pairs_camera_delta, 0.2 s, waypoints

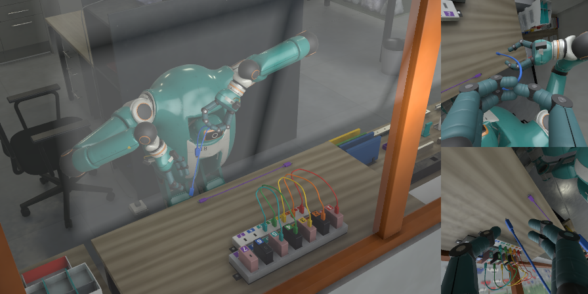R -132 110 1738, 43 66 62, 12 -72 68, 46, tips 0 -32 146, 12 31 146, -12 31 147. L -38 -63 1725, -56 82 10, -77 -48 -42, 0, tips 0 7 129, 12 -3 130, -12 -3 130. Base. Camera 1233, -4 -83 -55

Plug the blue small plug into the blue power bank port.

R: position x=+0 y=+0 z=+0 rotation rx=-0.4 ry=+0.3 rz=+0.0 grip=+1 thumb thumb_x=+0 thumb_y=-1 thumb_z=+0 index index_x=+0 index_y=-1 index_z=+0 middle middle_x=+0 middle_y=+0 middle_z=+0 | L: position x=-5 y=+1 z=-4 rotation rx=-0.1 ry=-0.3 rz=+0.0 thumb thumb_x=+0 thumb_y=-12 thumb_z=-8 index index_x=+0 index_y=+9 index_z=-6 middle middle_x=+0 middle_y=+9 middle_z=-6 | base forward=+1 left=+0 turn_left=+0.0
